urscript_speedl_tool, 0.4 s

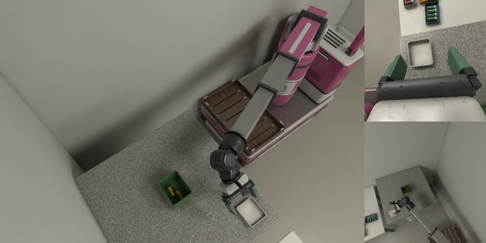R 228 1054 259, 45 63 -63, -81 -1 -58, 94. Camera 1145, 0 87 49, 100 -1 0

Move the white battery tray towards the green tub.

speedl(in_tool([0.018, -0.049, 0.054, 0.00, -0.03, 0.00]), a=5)
rq_move(0)
